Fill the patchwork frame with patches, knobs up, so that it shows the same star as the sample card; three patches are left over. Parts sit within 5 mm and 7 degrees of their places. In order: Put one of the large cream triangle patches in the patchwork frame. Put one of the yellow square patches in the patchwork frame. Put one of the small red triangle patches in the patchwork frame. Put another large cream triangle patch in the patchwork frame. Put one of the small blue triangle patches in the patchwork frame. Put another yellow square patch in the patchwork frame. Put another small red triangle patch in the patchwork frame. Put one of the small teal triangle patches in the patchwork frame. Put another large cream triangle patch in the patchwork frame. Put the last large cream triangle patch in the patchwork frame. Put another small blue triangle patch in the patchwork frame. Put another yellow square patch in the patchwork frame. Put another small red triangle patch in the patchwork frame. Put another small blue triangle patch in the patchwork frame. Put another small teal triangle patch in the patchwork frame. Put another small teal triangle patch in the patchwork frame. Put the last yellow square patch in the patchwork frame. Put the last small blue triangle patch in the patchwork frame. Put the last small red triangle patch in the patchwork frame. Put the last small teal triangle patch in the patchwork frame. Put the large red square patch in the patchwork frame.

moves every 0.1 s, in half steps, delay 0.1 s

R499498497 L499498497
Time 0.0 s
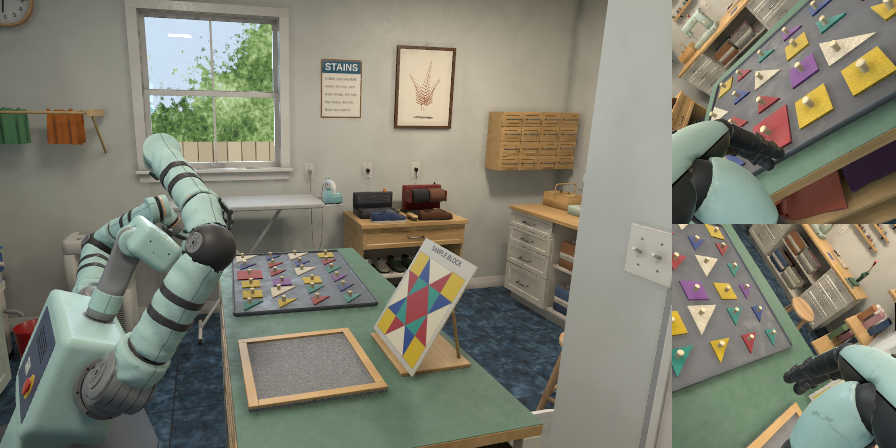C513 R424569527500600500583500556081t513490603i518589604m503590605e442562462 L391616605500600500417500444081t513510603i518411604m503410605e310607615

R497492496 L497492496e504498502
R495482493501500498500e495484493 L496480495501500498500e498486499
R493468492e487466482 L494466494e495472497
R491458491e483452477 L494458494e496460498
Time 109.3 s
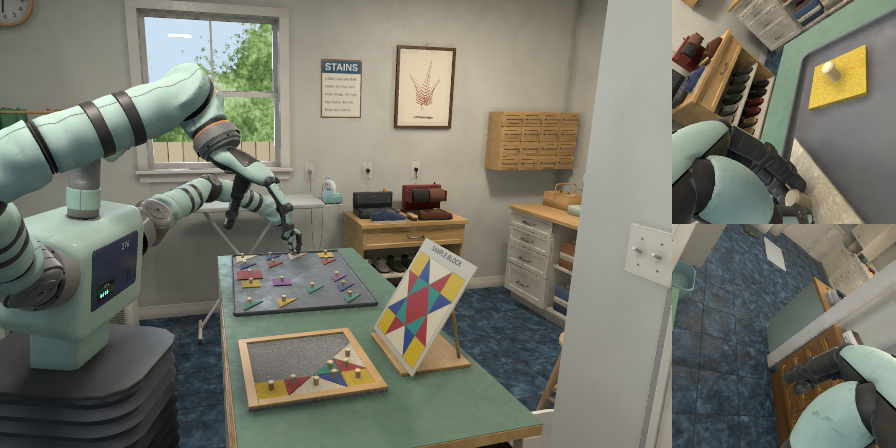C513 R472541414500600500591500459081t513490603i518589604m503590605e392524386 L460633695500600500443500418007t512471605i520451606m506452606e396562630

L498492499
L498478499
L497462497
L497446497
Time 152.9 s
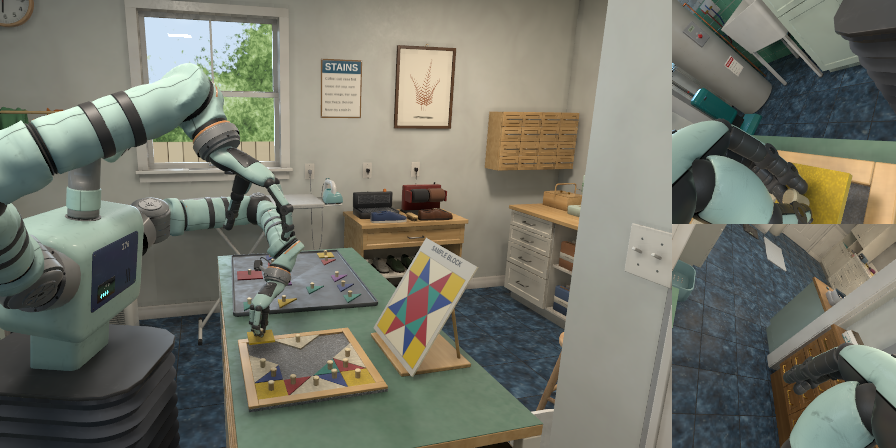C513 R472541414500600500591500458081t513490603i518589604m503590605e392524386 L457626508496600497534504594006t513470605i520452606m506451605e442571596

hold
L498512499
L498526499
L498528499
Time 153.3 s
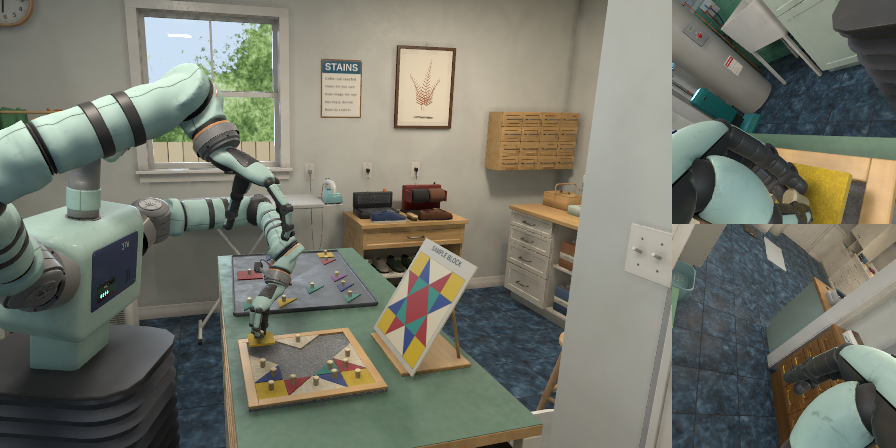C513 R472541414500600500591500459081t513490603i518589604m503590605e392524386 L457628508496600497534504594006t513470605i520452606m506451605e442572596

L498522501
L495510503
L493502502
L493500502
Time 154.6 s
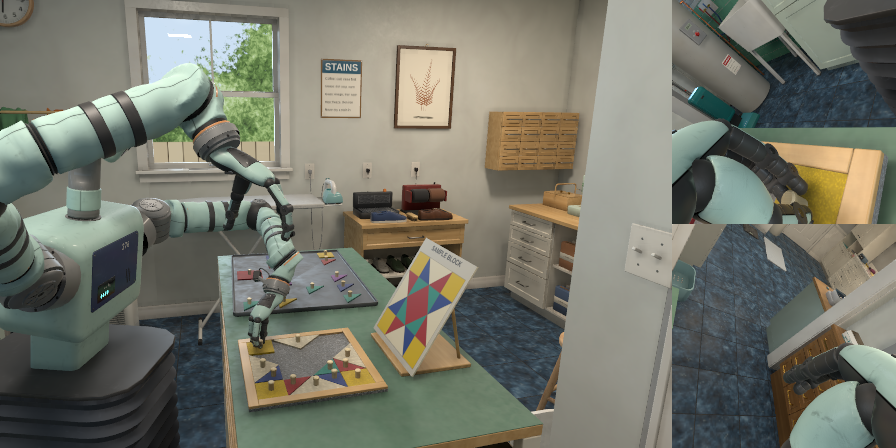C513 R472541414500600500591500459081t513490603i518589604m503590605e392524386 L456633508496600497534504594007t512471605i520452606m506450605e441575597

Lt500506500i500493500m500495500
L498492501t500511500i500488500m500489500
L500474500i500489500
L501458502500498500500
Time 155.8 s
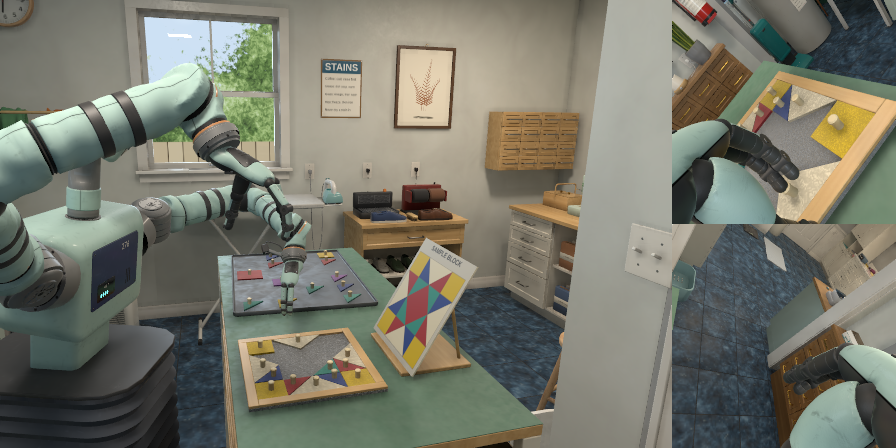C513 R472541414500600500591500459081t513490603i518589604m503590605e392524386 L472620532498600496486503599033t513483605i520438606m506438605e428564613

L545498612502434499500e446476537
L537498612502432499500e449472527
L529496612502432501500
L522496612502432501500
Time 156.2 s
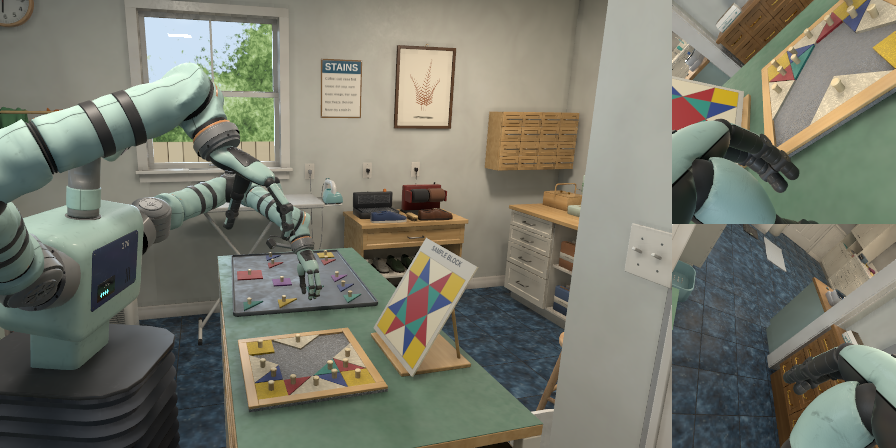C513 R472541414500600500591500459081t513490603i518589604m503590605e392524386 L483620557500600497440503580033t513483605i520438606m506438605e414558622

L515496610502434499500
L506498610502432499500
L499498608502432501500
L490496607502432501500
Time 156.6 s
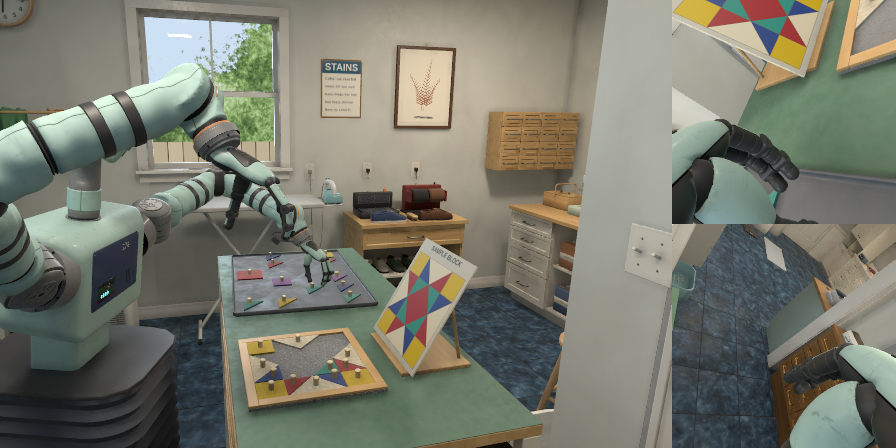C513 R472541414500600500591500459081t513490603i518589604m503590605e392524386 L487620583501600497408502539033t513483605i520438606m506438605e403555627

L482496607504432501500
L474498607504432501500
L468498607502432501500
L460498605502432501500
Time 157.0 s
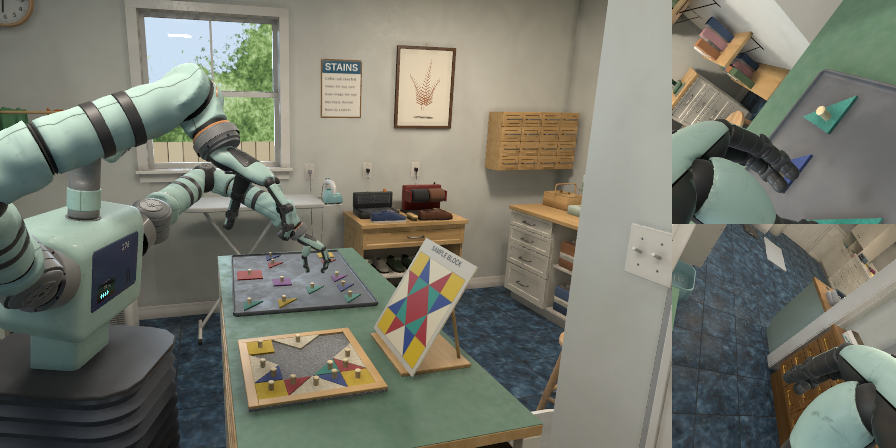C513 R472541414500600500591500459081t513490603i518589604m503590605e392524386 L484620607501600499401501487033t513483605i520438606m506438605e393553629

L450496604502432501500
L443496605502432501500
L436496602501432502500
L428498600501432502500
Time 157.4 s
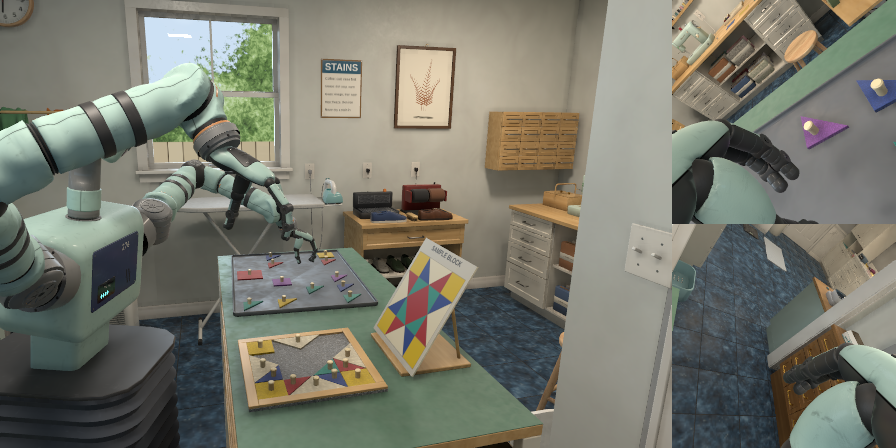C513 R472541414500600500591500459081t513490603i518589604m503590605e392524386 L473620631502600499420501439033t513483605i520438606m506438605e384550630

L422498599503434503500
L418498593501436502500
L415500588501440502500
L419500581501446502500e479500500
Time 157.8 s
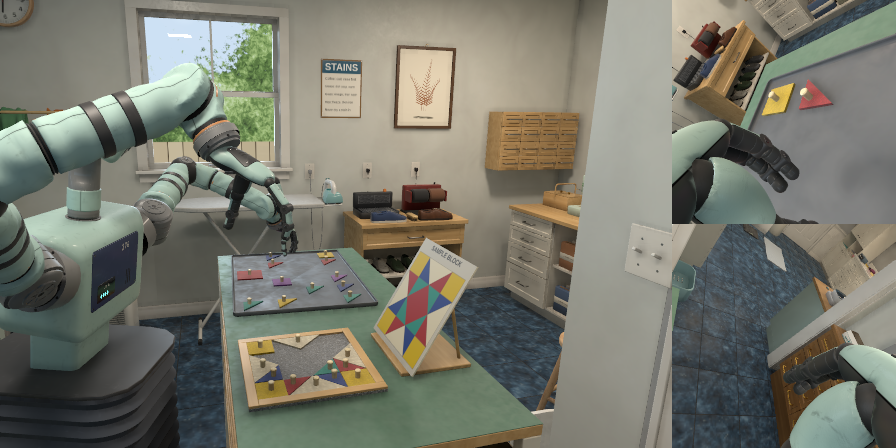C513 R472541414500600500591500459081t513490603i518589604m503590605e392524386 L457620653501600500460500408033t513483605i520438606m506438605e377548629

L436500559501460502500
L459500534499474502500
L479500515499486502500
L493498502
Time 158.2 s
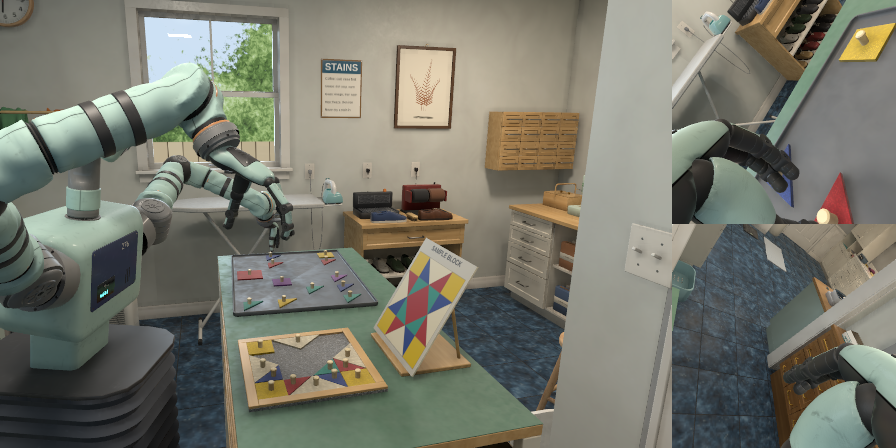C513 R472541414500600500591500459081t513490603i518589604m503590605e392524386 L443620667501600500491500400033t513483605i520438606m506438605e373547629

hold
hold
hold
hold
hold
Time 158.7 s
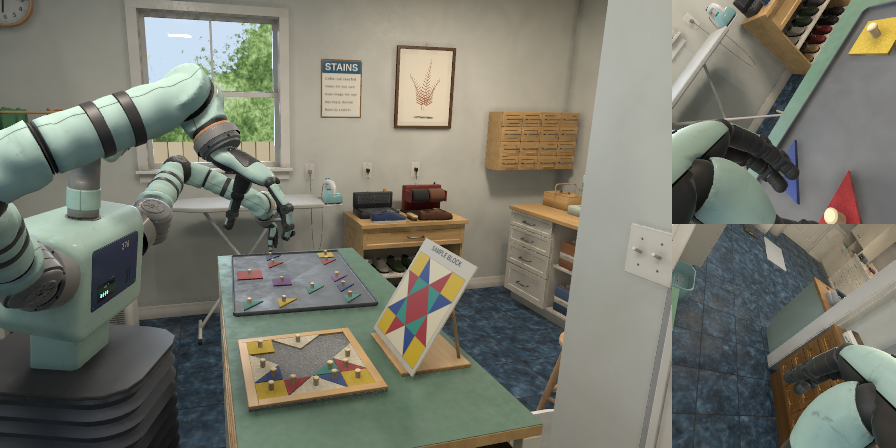C513 R472541414500600500591500459081t513490603i518589604m503590605e392524386 L442621667500600500492500400033t513483605i520438606m506438605e373547629

L499496496
hold
hold
hold
L496520499t500494500i500506500m500505500
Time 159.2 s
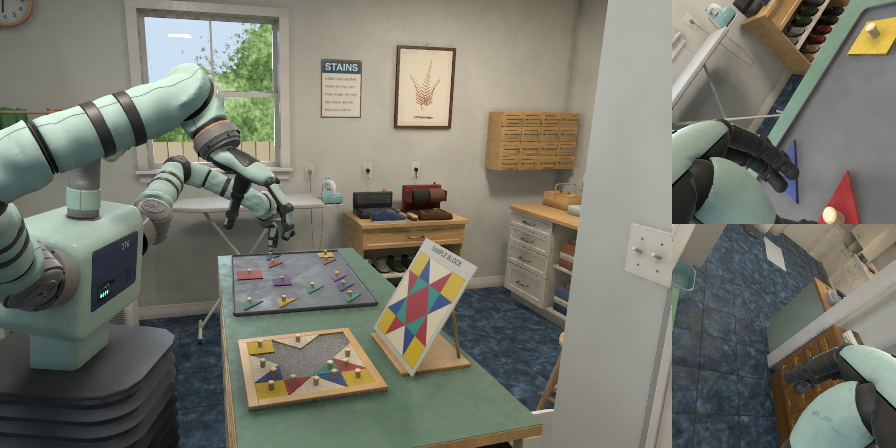C513 R472541414500600500591500459081t513490603i518589604m503590605e392524386 L443621667500600500492500400033t513483605i520438606m506438605e373547629

L496542499
L499544498t500494500i500506500m500505500
L499538498t500494500i500507500m500505500
L498528499i500506500m500505500
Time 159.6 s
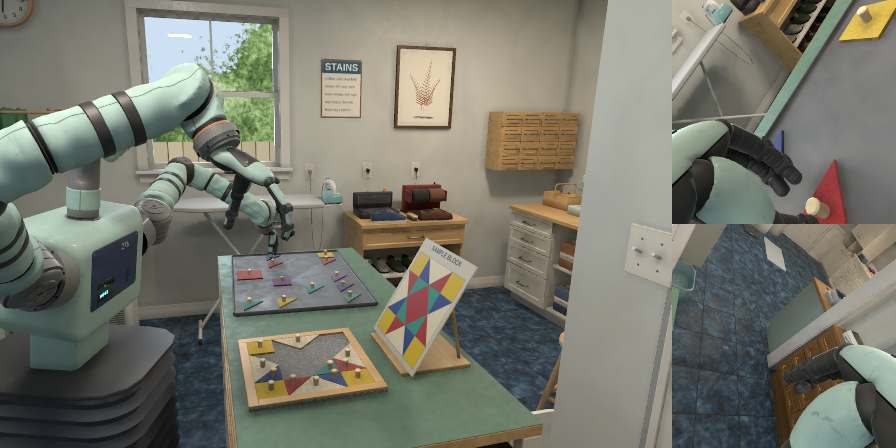C513 R472541414500600500591500459081t513490603i518589604m503590605e392524386 L442628667500600500492500400023t513478605i520443606m506442605e376548630

L496518499t500495500i500507500m500505500
Lt500494500i500506500m500506500
L499498498t500494500m500506500
Lt500498499i500502499m500501499
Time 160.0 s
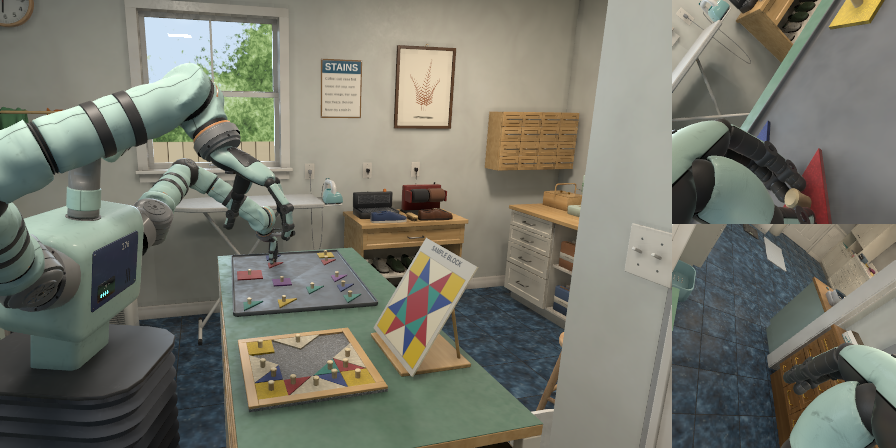C513 R472541414500600500591500459081t513490603i518589604m503590605e392524386 L442633667500600500492500400011t513473605i520450606m506448605e378549630

Lt500498499i500503499m500501499
hold
L498494499
L498478499
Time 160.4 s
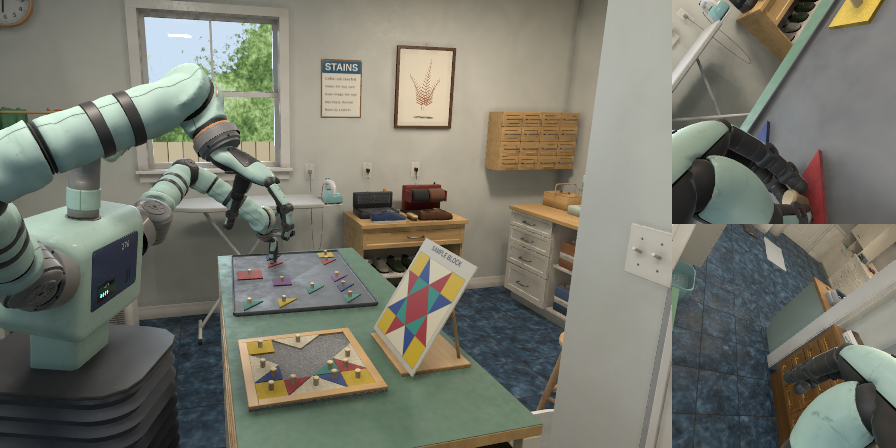C513 R472541414500600500591500458081t513490603i518589604m503590605e392524386 L442633667500600500492500400006t513470604i520453605m506450605e378549630

L497460497
L497446497
L498442499
L498462499
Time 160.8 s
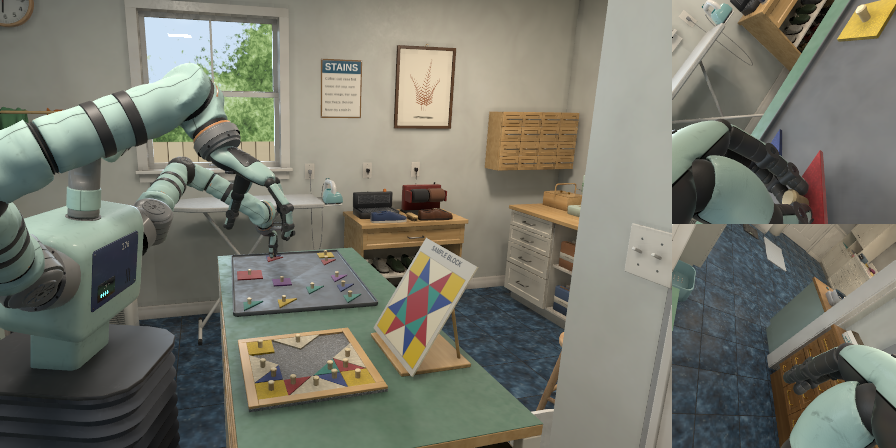C513 R472541414500600500591500458081t513490603i518589604m503590605e392524386 L442626667500600500492500400006t513470604i521453605m506450605e375548629

hold
hold
hold
L510490486500504500500
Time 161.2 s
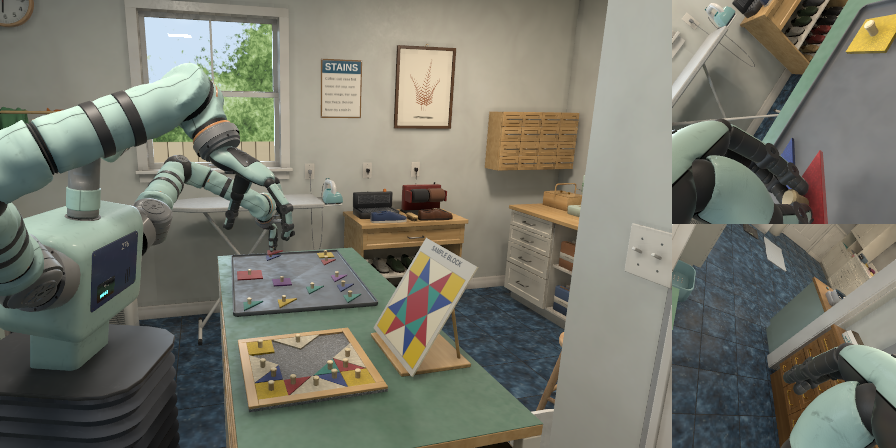C513 R472541414500600500591500458081t513490603i518589604m503590605e392524386 L442622667500600500492500400006t513470604i521453605m506450605e374547629

L527482470502508501500
L553478446502514499500
L574480423501520498500
L582488409500524500500
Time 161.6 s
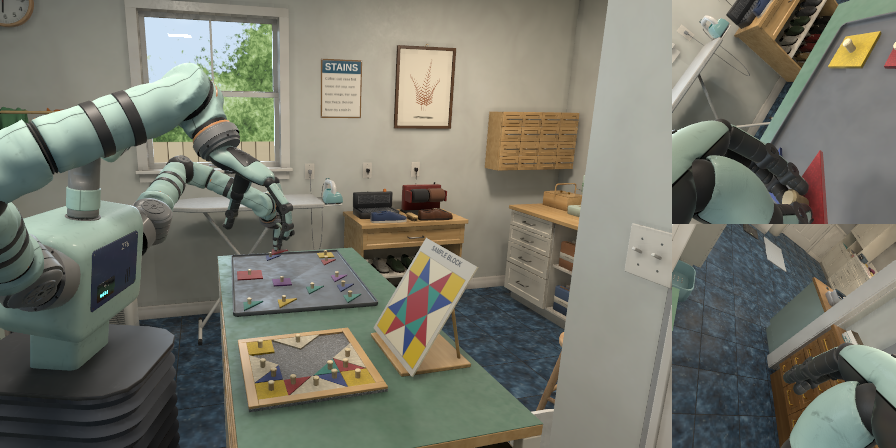C513 R472541414500600500591500458081t513490603i518589604m503590605e392524386 L449619661500600501486501401006t513470604i521453605m506450605e376547629

L581494404500526500500
L578496399501528498500
L572496398501528498500
L565496394501528498500
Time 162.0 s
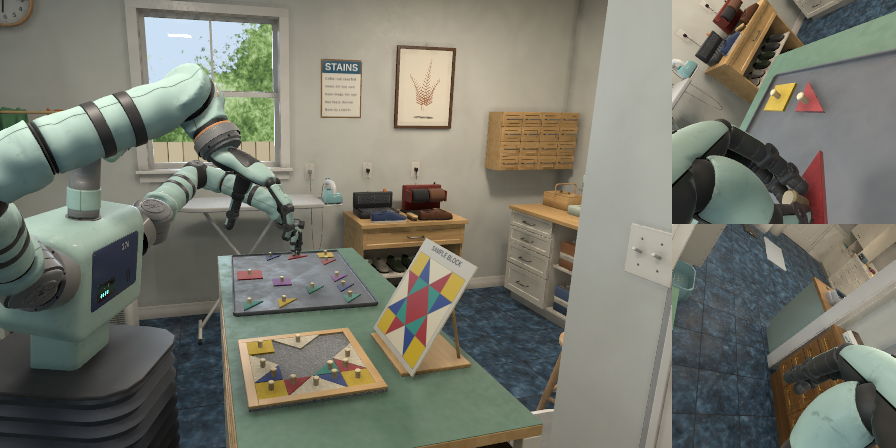C513 R473541414500600500591500459081t513490603i518589604m503590605e392524386 L468618640500600501467501406006t513470604i521453605m506450605e389551629

L561496388501528498500e566514486
L555498385501530498500e568508480
L550496383501532498500
L541496378499532498500
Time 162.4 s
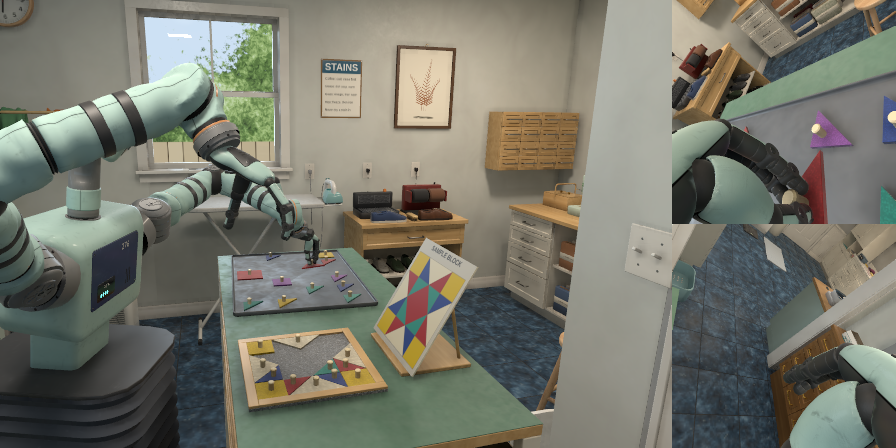C513 R472541414500600500591500458081t513490603i518589604m503590605e392524386 L482618615501600502447502415006t513470604i521453605m506450605e403555626

L530498378498532499500
L523496375499532498500
L513496373501530498500
L505498373501530498500
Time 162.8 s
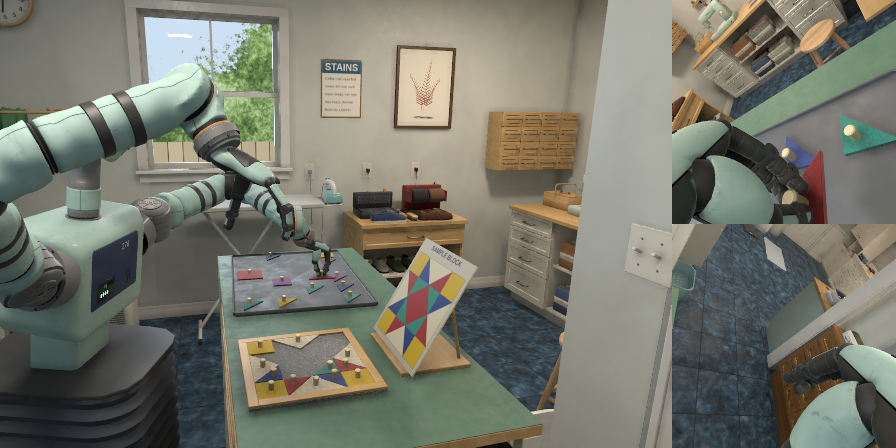C513 R473541414500600500591500458081t513490603i518589604m503590605e392524386 L489618591502600501430502429006t513470604i521453605m506450605e417557620

L497498372498532499500e556504456
L485496375498532499500e553502451
L479496376499530498500e552506448
L471496375499530498500e552506442
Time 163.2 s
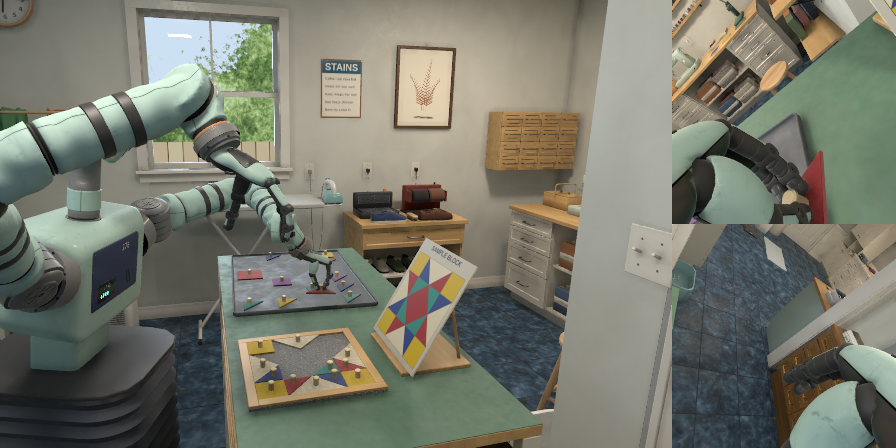C513 R473541414500600500591500459081t513490603i518589604m503590605e392524386 L490618559503600501413504450006t513470604i521453605m506450605e429559610

L463498380498530499500e549506437
L456498382498528499500
L450498382498528499500
L445496385498528499500
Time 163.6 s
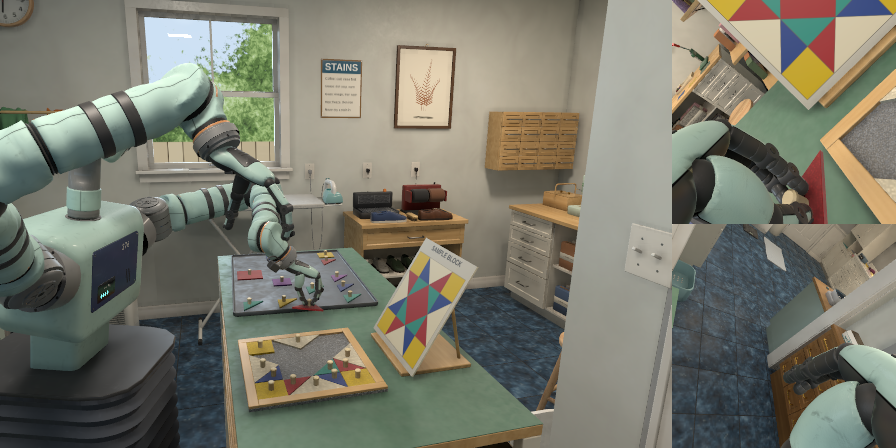C513 R472541414500600500591500458081t513490603i518589604m503590605e392524386 L482618532505600500405504471006t513470604i521453605m506450605e440559596

L442500388498526499500
L440514396500524500500
L443528409500522500500
L456530436498516499500
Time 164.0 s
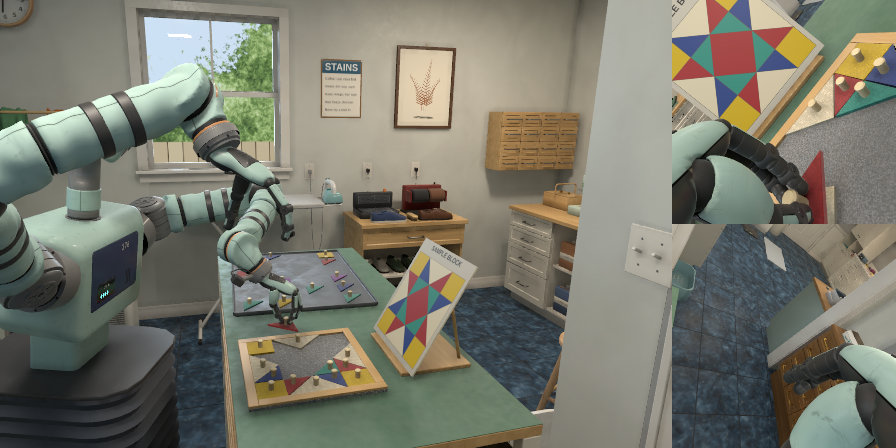C513 R472541414500600500591500458081t513490603i518589604m503590605e392524386 L472619509505600499401505488006t513470604i521453605m506450605e449560578

L473524463498510499500
L487512486
L494502498
L497498503
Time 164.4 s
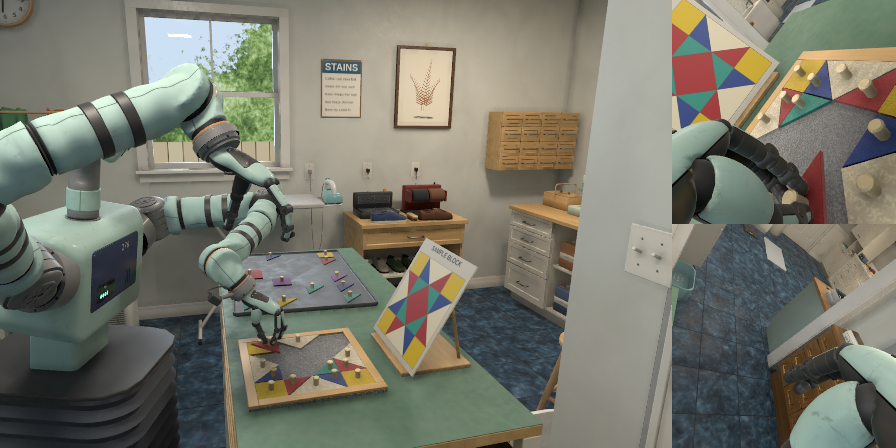C513 R472541413500600500591500458081t513490603i518589604m503590605e392524386 L464625496505600498400505498006t513470604i521453605m506450605e451564568

hold
hold
hold
L499498504
hold
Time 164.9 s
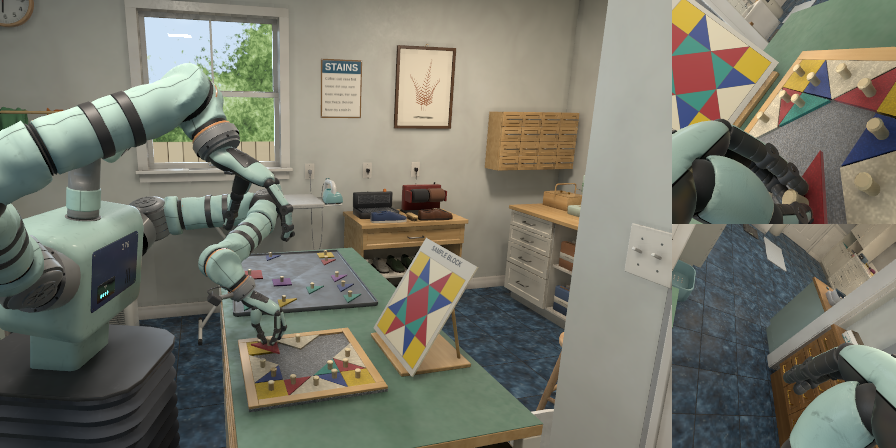C513 R472541414500600500591500459081t513490603i518589604m503590605e392524386 L463626497505600498400505499006t513470604i521453605m506450605e451564568

hold
L497496503
hold
hold
L499514502
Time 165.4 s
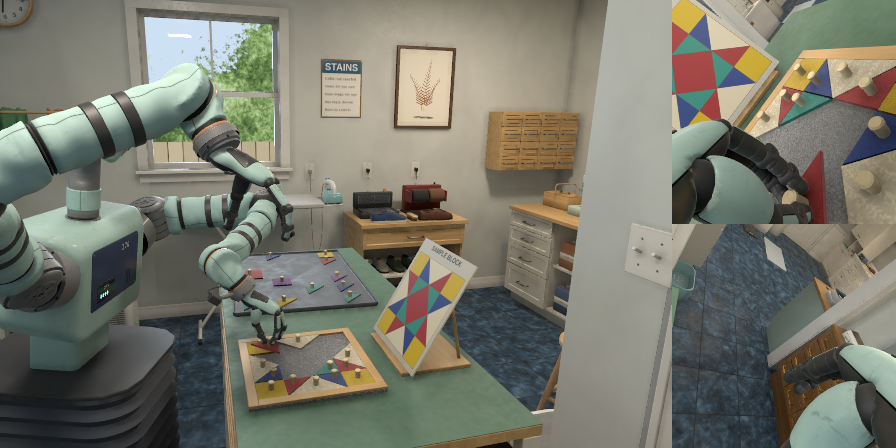C513 R472541414500600500591500459081t513490603i518589604m503590605e392524386 L463626497505600498400505499006t513470604i521453605m506450605e451564569

L499528502501500498500
L499528502
L498522501
L495512503
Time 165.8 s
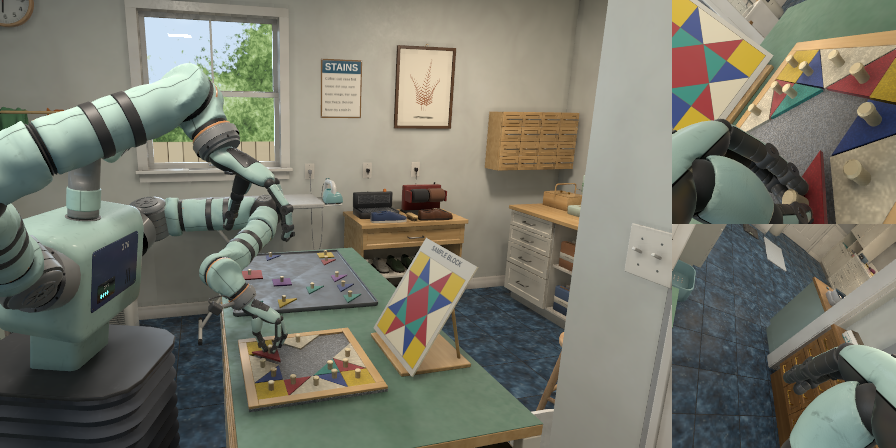C513 R472541414500600500591500459081t513490603i518589604m503590605e392524386 L464631497506600498400506499006t513470604i521453605m506450605e451567568

L493504502
L491500502
L491498502
L495498503
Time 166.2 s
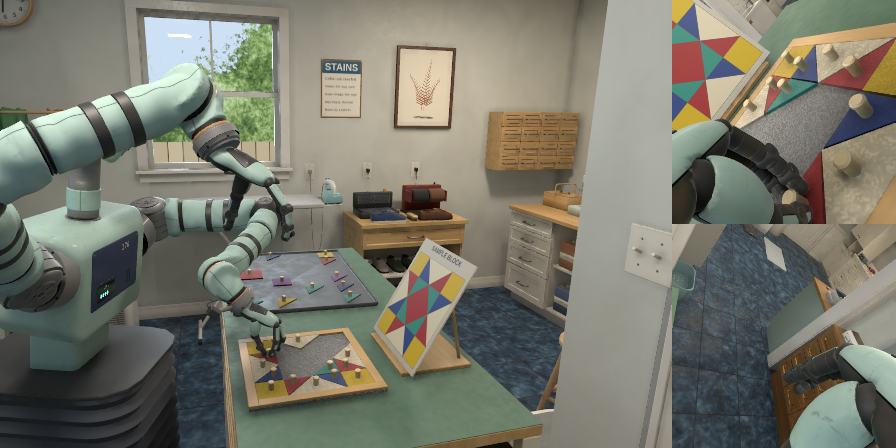C513 R472541414500600500591500459081t513490603i518589604m503590605e392524386 L463633497506600498400506499006t513470604i521453605m506450605e452569567

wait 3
L498498501t500499500i500501500
Lt500501500i500499500m500499500
Lt500502500i500498500m500498500
L498496501t500503500i500497500m500497500
L498494501t500503500i500497500m500497500
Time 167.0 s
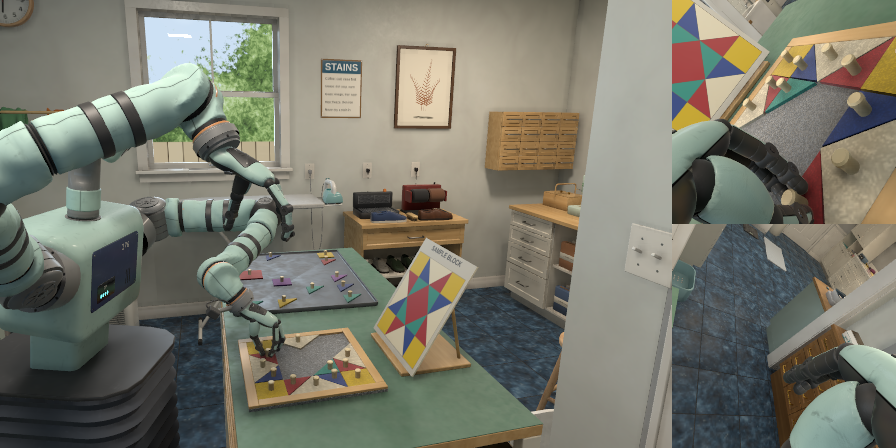C513 R472541414500600500591500459081t513490603i518589604m503590605e392524386 L462633497506600498400506499008t513471604i521452605m506449605e452569567

Lt500506500i500492500m500494500
L499490504t500511500i500487500m500489500
L499474504m500491500
L499458504
